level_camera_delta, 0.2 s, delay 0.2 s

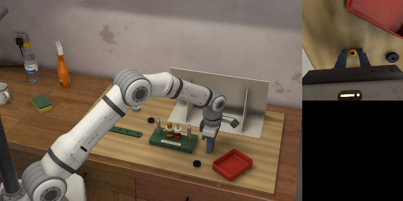R 209 1052 1252, 0 100 0, -36 0 -93, 30. Base. Camera 1077, -1 55 83, 100 2 0

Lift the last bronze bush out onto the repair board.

R500484500 B500500500
